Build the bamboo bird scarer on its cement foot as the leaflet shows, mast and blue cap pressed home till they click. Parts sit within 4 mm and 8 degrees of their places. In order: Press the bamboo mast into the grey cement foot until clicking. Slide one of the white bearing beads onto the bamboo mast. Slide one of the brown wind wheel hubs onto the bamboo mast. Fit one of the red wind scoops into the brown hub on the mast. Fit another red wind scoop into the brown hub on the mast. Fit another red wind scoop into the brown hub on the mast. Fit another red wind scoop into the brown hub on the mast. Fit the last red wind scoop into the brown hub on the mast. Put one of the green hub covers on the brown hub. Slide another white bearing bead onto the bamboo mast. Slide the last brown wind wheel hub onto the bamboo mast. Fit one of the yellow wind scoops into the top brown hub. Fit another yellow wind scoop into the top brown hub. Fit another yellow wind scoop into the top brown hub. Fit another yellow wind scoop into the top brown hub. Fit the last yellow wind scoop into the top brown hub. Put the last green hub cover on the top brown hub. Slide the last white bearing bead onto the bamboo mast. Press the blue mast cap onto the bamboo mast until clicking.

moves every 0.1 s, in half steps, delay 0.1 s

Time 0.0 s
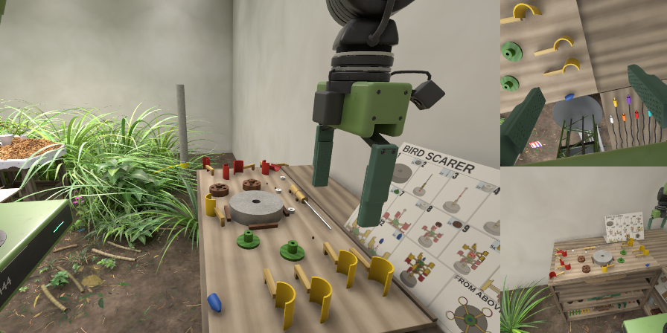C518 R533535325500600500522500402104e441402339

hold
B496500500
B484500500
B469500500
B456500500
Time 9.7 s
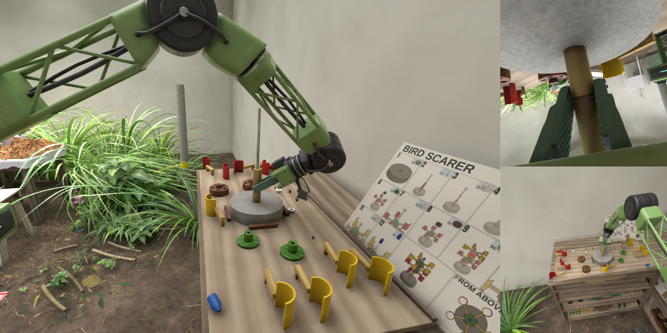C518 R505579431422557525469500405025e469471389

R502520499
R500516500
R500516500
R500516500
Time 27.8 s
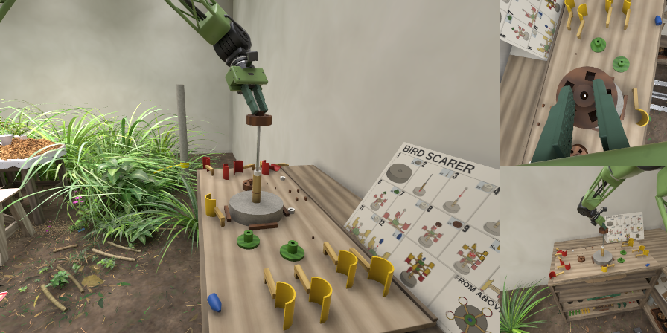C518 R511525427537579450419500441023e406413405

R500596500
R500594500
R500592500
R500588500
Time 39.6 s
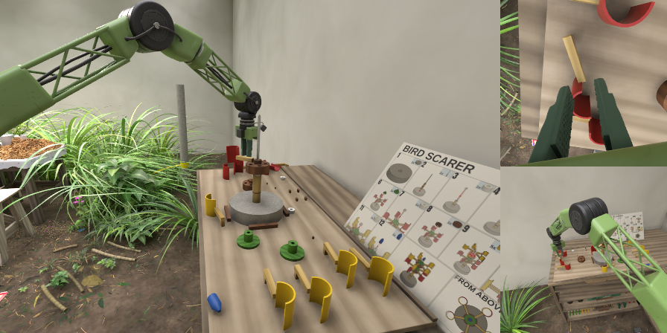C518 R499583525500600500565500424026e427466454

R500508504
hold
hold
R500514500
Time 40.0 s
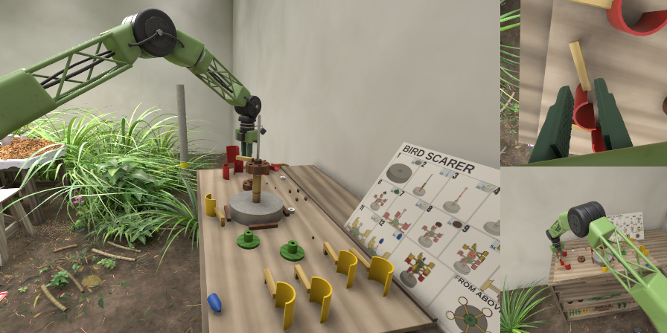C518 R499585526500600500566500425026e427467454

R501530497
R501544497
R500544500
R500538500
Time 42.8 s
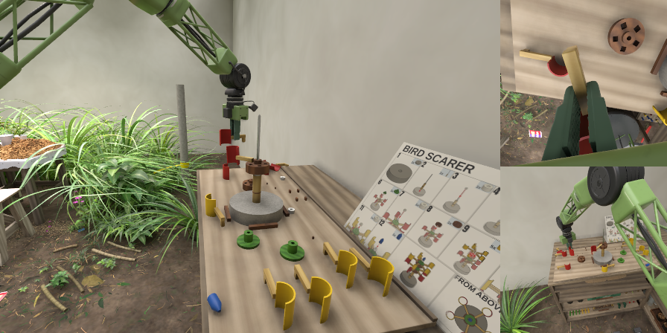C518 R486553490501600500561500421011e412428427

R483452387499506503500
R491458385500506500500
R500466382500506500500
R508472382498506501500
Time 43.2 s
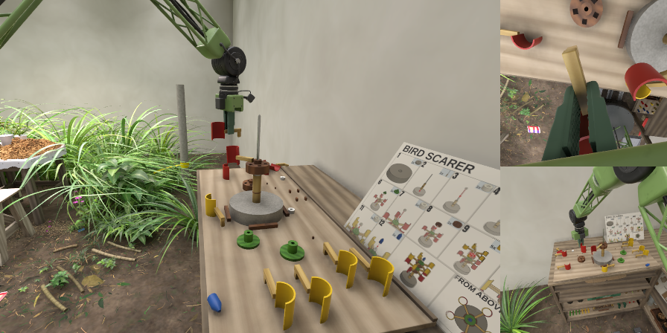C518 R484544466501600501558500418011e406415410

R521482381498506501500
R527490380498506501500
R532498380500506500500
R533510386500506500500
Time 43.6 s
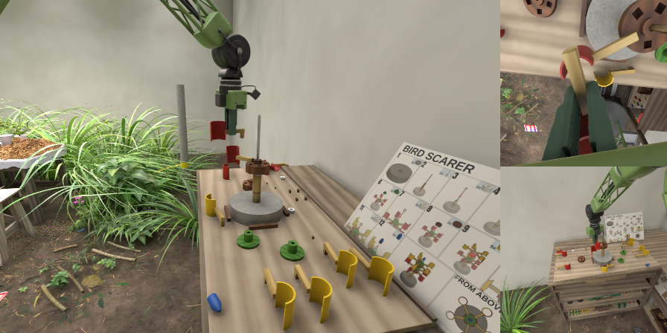C518 R489542440500600501554501416011e407410395

R530532397498506501500
R526550413
R515554447497502499500
R506542478499502498500
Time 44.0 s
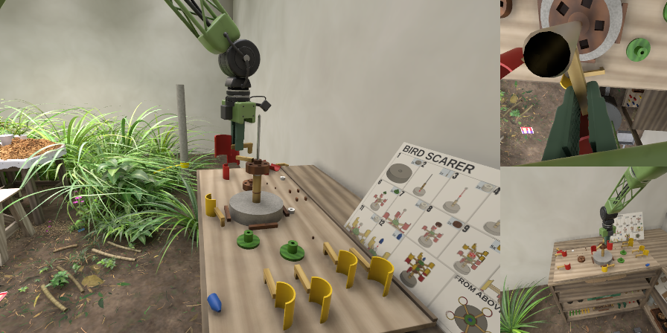C518 R494550422500600500551500414011e413412388

R501526497
R500510500
hold
hold
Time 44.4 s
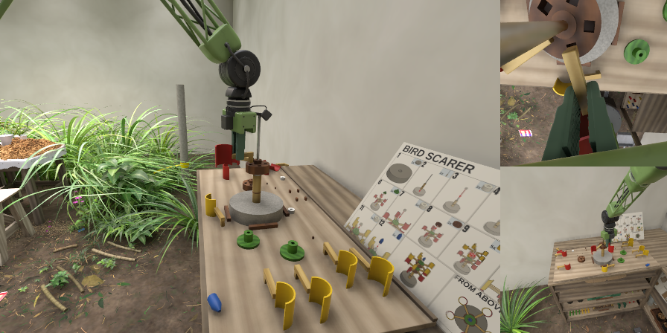C518 R494554422500600500551500414011e415413388

R501508502
R501518502
R501524502
R500522500
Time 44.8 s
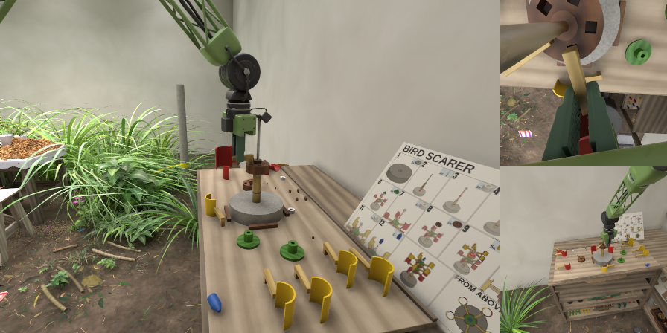C518 R495557422500600500551500414011e417414389

R500522500
R500520500
R500512500
hold
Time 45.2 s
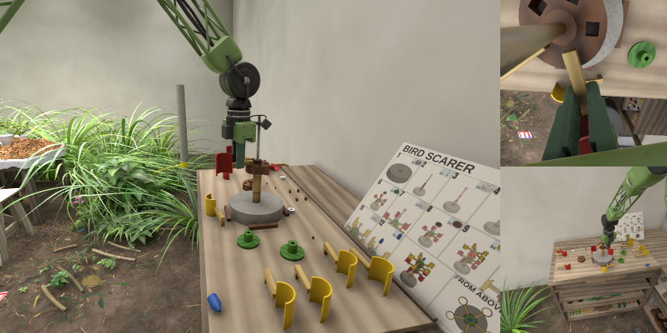C518 R495561422500600500551500414011e419416390

hold
hold
R500500500500500500515
hold
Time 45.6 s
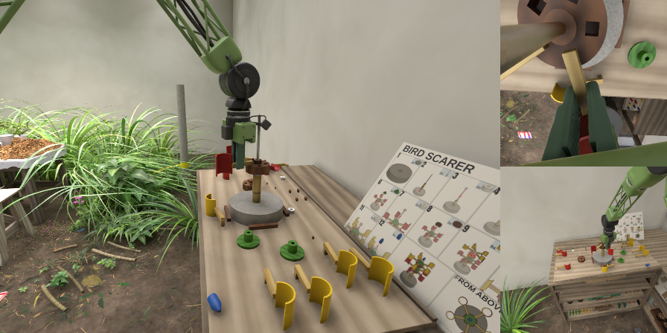C518 R495561422500600500551500414011e418416390

hold
hold
hold
hold
R500488500
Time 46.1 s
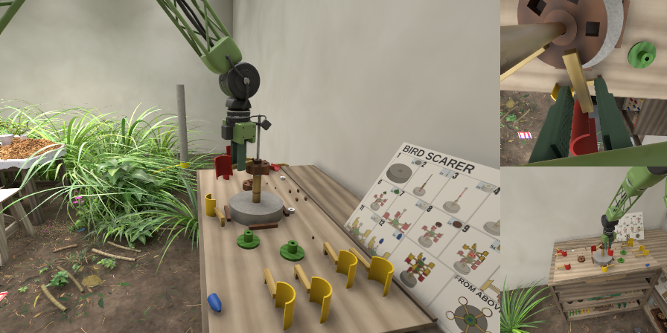C518 R495561422500600500551500414026e418416390

R500466500
R493440511502500499500
R484418532502498499500
R471418561503496498500
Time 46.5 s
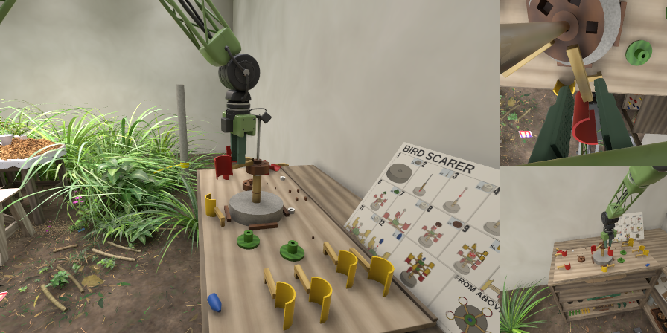C518 R494552423501600501551500414026e412411389

R456440588504496495500
R449468606504496495500
R444486614506494494500
R445496616506494494500
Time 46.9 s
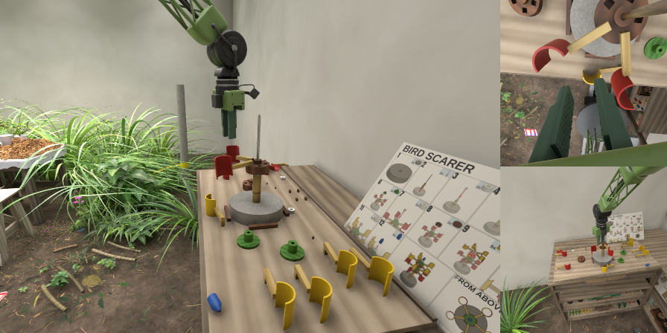C518 R484540443504600503554501416026e401407396

R445502616506494494500
R449512618506494494540
R458518619508494493540
R474522622508494493540
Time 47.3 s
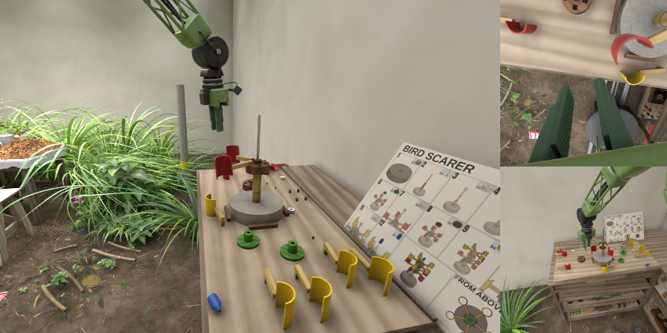C518 R473541468508599508557501418033e395409408

R494530624507494492500
R515538621507494492500
R537542615507492492500
R561546604508492493500
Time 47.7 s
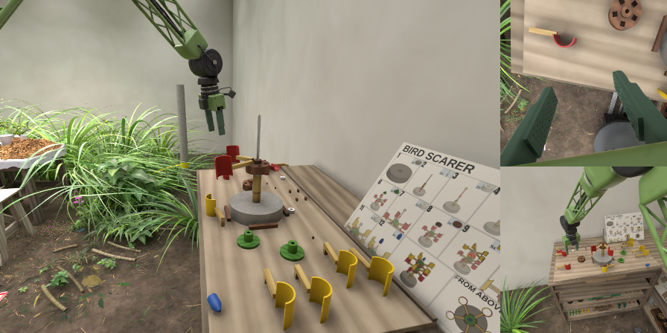C518 R473548494514598512561501421068e399418424

R577550592507494492500
R590552579507494492500
R599554570507494492500
R605554561507496492500
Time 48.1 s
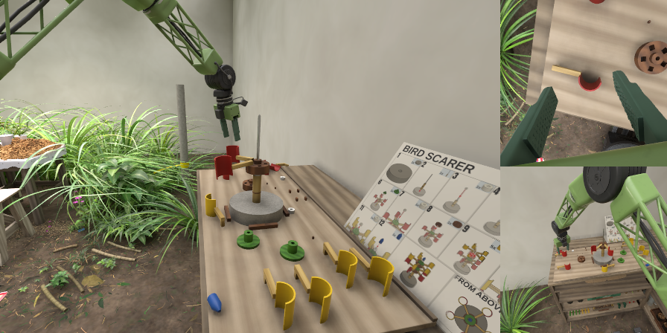C518 R489559513518597517565501424068e411435437

R607554556505496493500
R608554555505496493500
R608556555505496493500
R604556555505496493500
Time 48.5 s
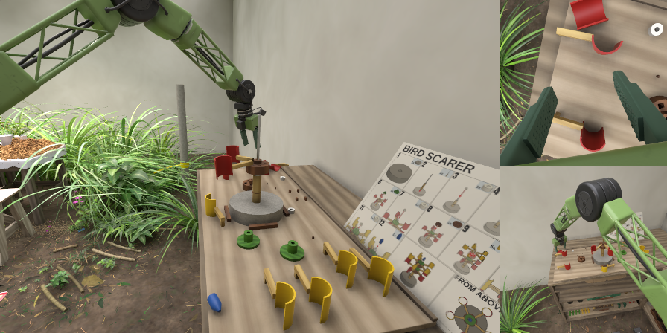C518 R511570526522595521568500426068e426455446

R599556551505496493500
R583552539506496494500
R556544525
R531526510
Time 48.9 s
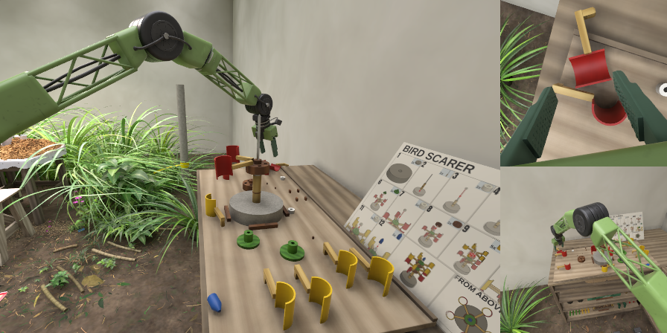C518 R529581536524594524570500428068e436475451

R514512504501500497500
hold
hold
hold
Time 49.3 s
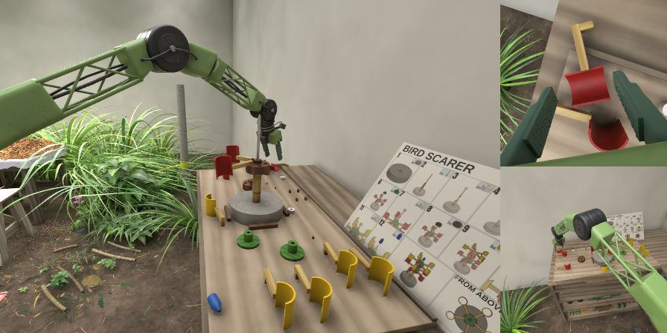C518 R532584537526594524570499429068e437477452

hold
hold
hold
R501500497
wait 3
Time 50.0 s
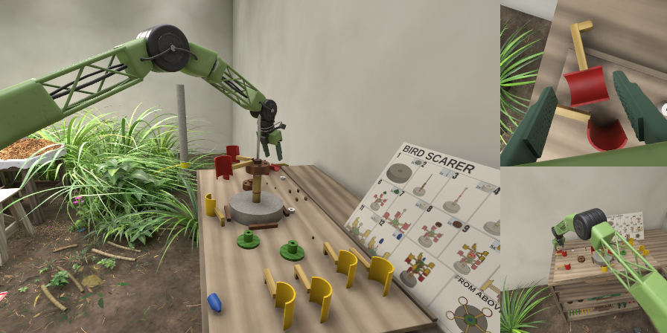C518 R532584537526594524570499429068e437477451

R502514503
R503530505
R506544506501500502500
R506542506
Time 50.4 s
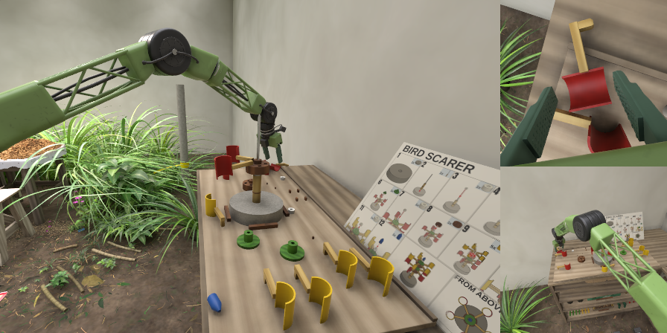C518 R533589538525594524570500429068e439481453

R505536504
R503530505
R503516501
hold
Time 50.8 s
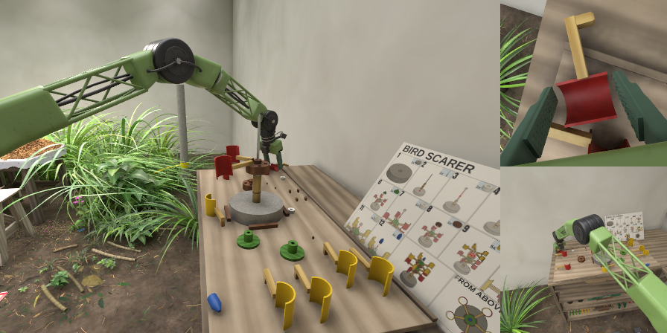C518 R534596538525594525570500429068e440485454

R500498500
R501498502500500500460
R500500500500500500460
R500500500500500500460
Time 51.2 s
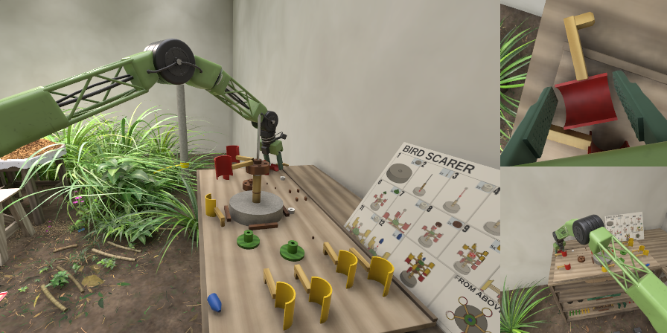C518 R534596538525594525570500429060e440485454

R500500500500500500460
R500500500500500500490
R500500500500500500490
R500500500500500500490
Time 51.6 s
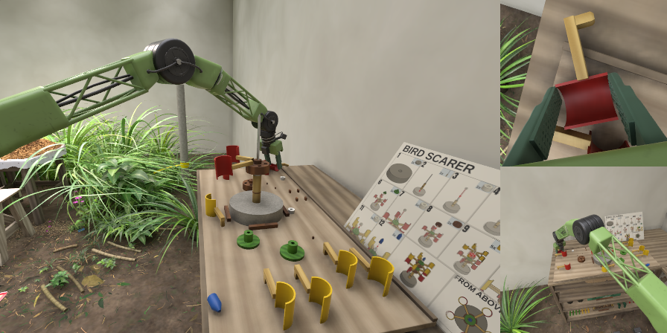C518 R534596538525594525570500429057e440485454

hold
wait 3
R500478500
R500452496496496498500
R505424476485482490500
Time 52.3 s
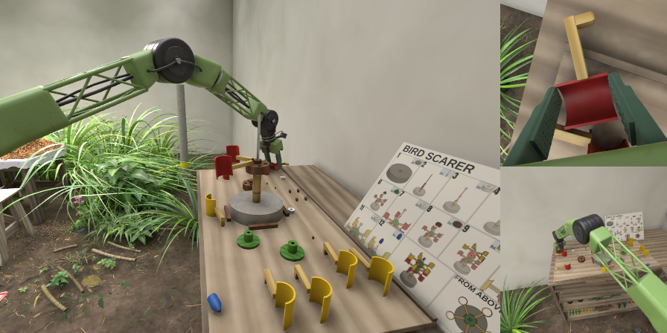C518 R534591538525594524571499429056e439483453

R512412453469466483500
R517406434456452480500
R518408424447446480500
R519414422442444480500
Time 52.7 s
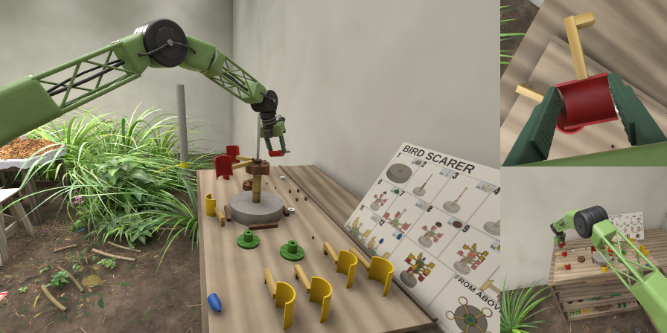C518 R537572526533594507587472460056e435471450

R521418421440444484500
R519418422438444490500
R517424423436446493500
R513430423435448496500
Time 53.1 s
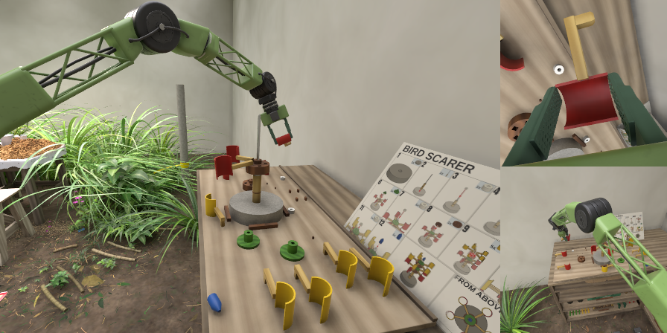C518 R541554509543588482590459514056e431463447

R508438423433448500500
R504448424431450505500
R501454426431454508500
R495462429430458511500
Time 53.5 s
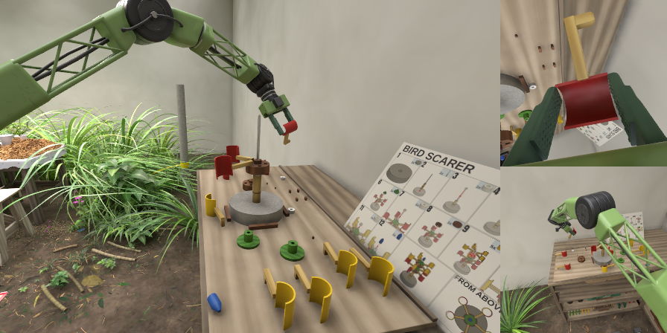C518 R542542493552575460576480561056e428457445

R491470429428460516500
R484478428428462519500
R480486430427466522500
R473494435426470525500
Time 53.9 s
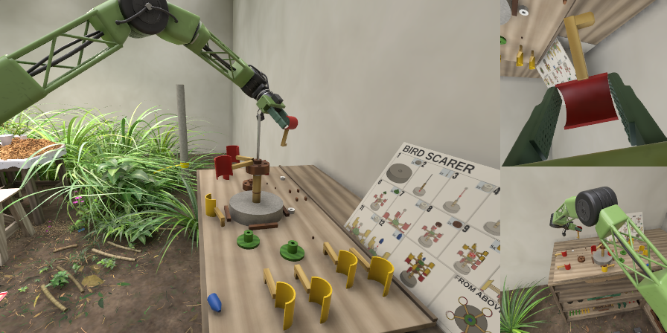C518 R539537478558556441555527579056e425453444

R469504435426472527500
R464510435425476530500
R464514438425480530500
R462520439426486532500
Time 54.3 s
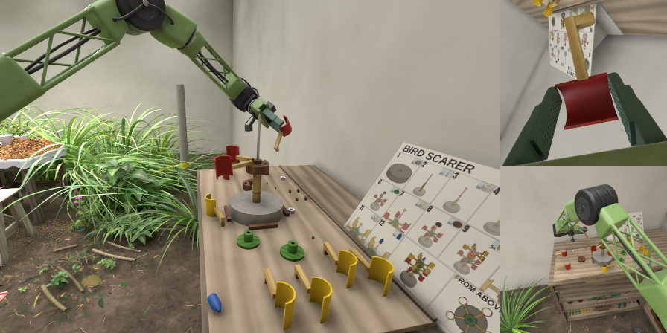C518 R532538464561532427531575559056e424452445

R460520440427490533500
R461522442428496535500
R464526447433498532500
R473530462451500524500
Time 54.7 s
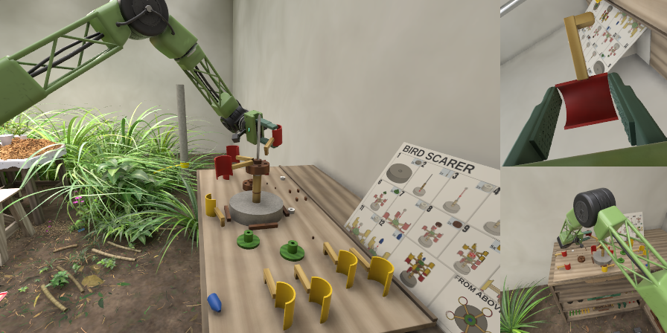C518 R524543452560507421506599513056e426456446

R483526480473502513500
R493518492487502505500
hold
hold
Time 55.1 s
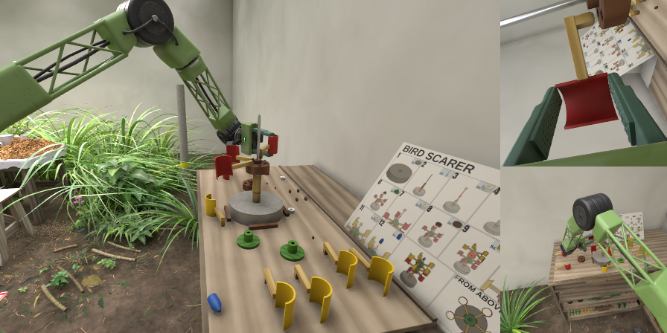C518 R522546449560499420500600499056e428460448

hold
hold
R502510499
R501518497503500501500
R502524499
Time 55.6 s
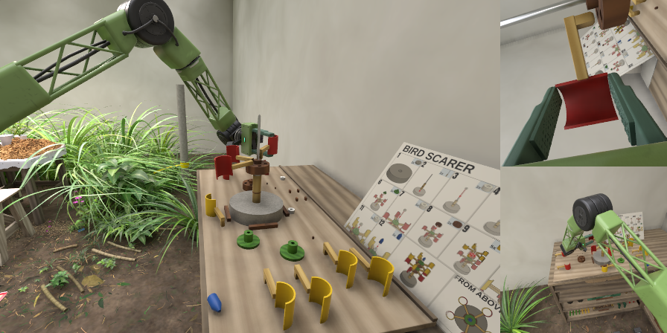C518 R522548449560500420500600500056e428461448

R500522500
R500522500
R500518500
R500512500
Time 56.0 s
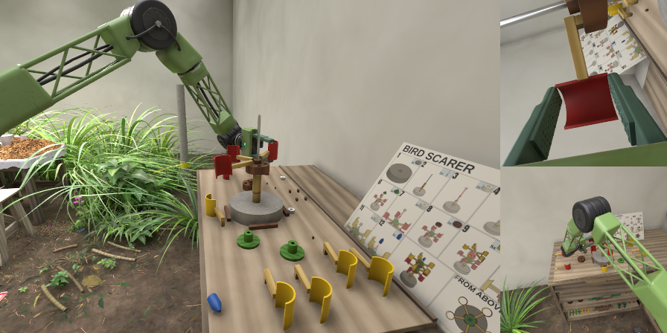C518 R522552449560501420500600501056e429464449

hold
hold
hold
hold
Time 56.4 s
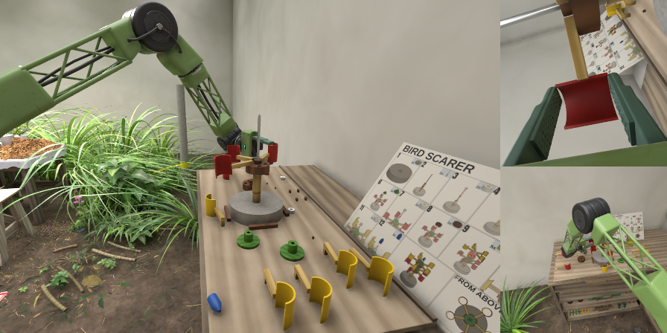C518 R522553449560500420500600500056e430464450

R500500500500500500511
hold
hold
hold
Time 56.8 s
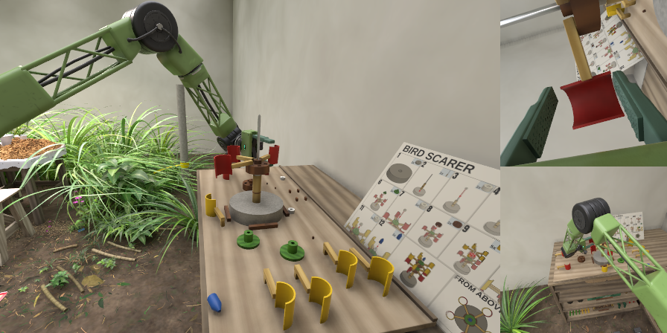C518 R522553449560500420500600500068e430464450

R493500508
R482500524
R473504548511502496500
R475514572532502491500
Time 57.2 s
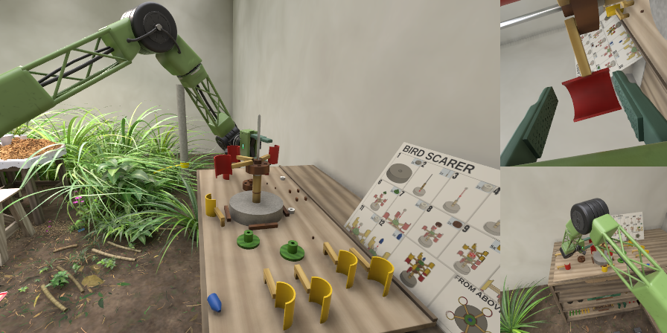C518 R518554455559502420501600504068e427465453

R484524584550504487500
R492530586564508486500
R502534582570514485500
R505532580572518484500
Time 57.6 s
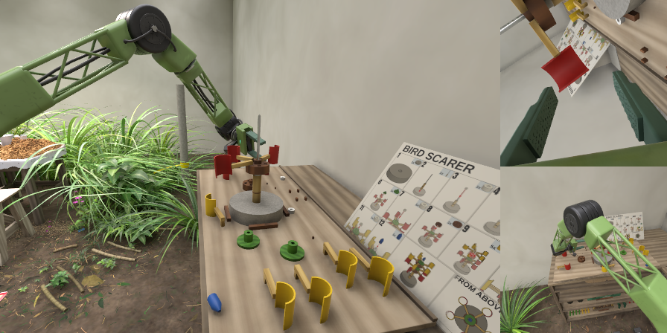C518 R516560472556530423513589545068e422464457

R505534580570522485500
R506532578569526487500
R508534577567532491500
R508530577565536492500
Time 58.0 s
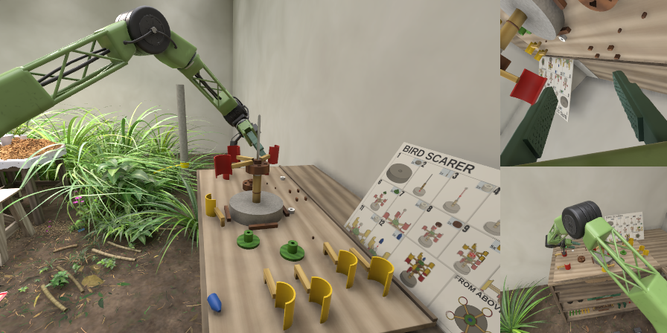C518 R518567490546561436534555577068e422466458

R506530578562540496460
R505530576562542499460
R508532577558546501460
R506530578556548504465
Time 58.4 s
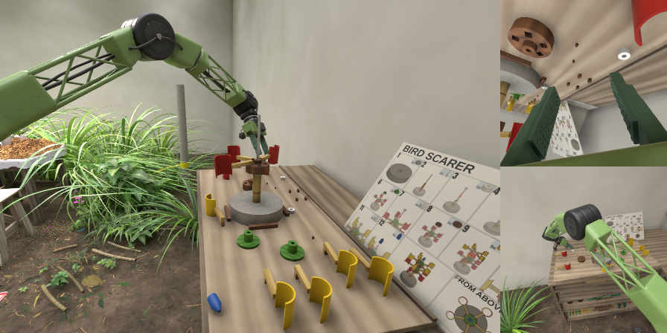C518 R519573506531585457560518578048e426471458

R506530578553552508500
R506530578551554512500
R504532579549554516500
R503532577543554519500
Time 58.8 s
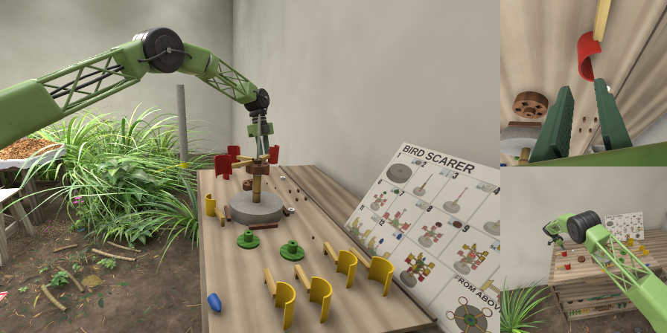C518 R520579524512598483586498552026e433480458

R505530560534544519500
R504534539522528515500
R501522518513516506500
R500512507
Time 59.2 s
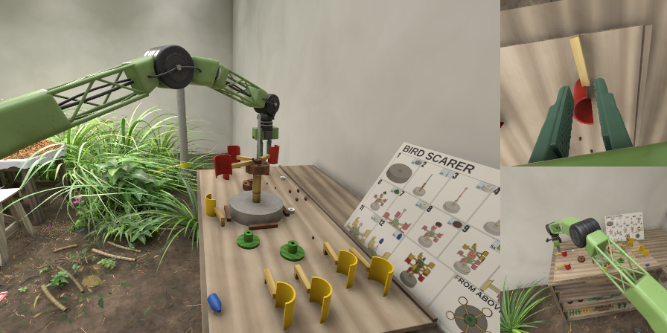C518 R520585534501600499596500529026e439489458

hold
hold
hold
R499514498
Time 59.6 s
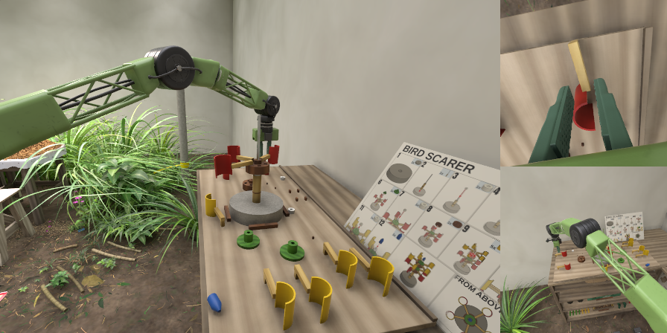C518 R520585534500600500596500529026e439489458

R499532498
R500544500
R502544499
R500540500
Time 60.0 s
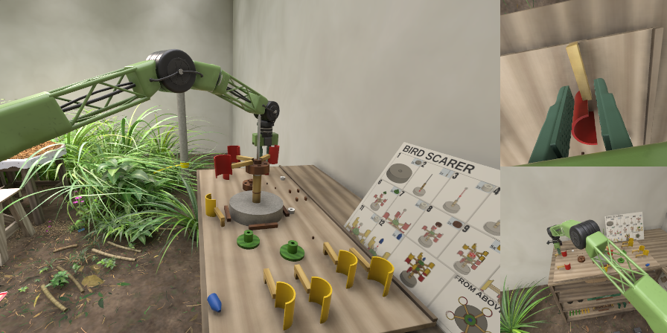C518 R520593533500600500596500529026e440493459

R500532500
R500516500
hold
hold
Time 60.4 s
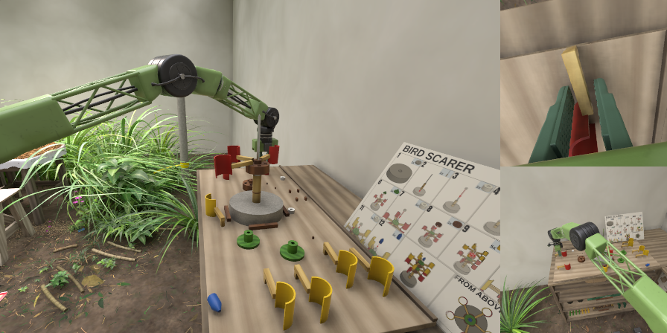C518 R520597533500600500596500529026e440495459

R500500500500500500474
hold
hold
hold
